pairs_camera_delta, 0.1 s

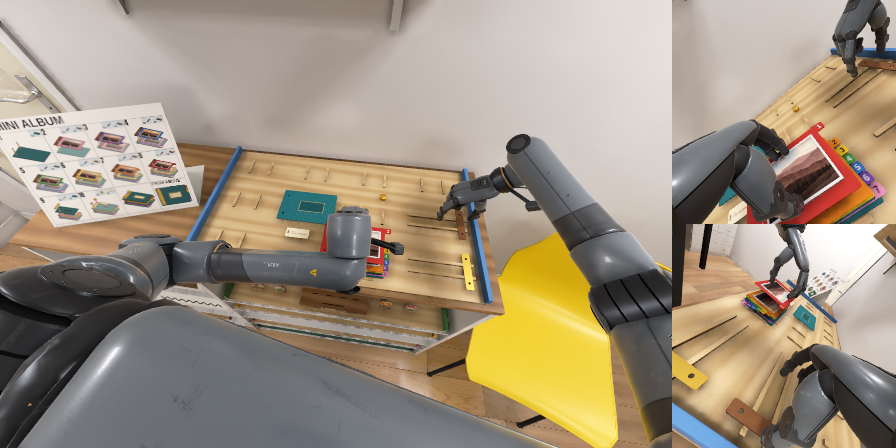R 343 -24 724, 0 56 83, -99 -12 8, 47, tips 17 3 123, 27 90 124, 6 44 75, -13 41 66. L 51 37 635, 0 55 83, -13 83 -55, 58, tips 17 -11 124, 27 -84 125, 6 -87 124, -16 -81 121. Base. Head 19 56. Camera 645, 0 -56 -83

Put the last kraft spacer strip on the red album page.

R: position x=-1 y=+0 z=+0 rotation rx=+0.0 ry=+0.1 rz=+0.0 grip=+1 thumb thumb_x=+0 thumb_y=+0 thumb_z=+0 index index_x=+0 index_y=-1 index_z=+0 middle middle_x=+0 middle_y=+1 middle_z=-1 ring ring_x=+0 ring_y=+0 ring_z=-1 | L: position x=+3 y=+8 z=+5 rotation rx=-0.2 ry=+0.1 rz=+0.1 grip=-15 thumb thumb_x=+1 thumb_y=-12 thumb_z=-1 index index_x=-1 index_y=+4 index_z=+0 middle middle_x=+0 middle_y=+5 middle_z=-1 ring ring_x=+0 ring_y=+0 ring_z=+0 | base forward=+0 left=+0 turn_left=+0.0 | head pan=+0.2 tilt=-0.1
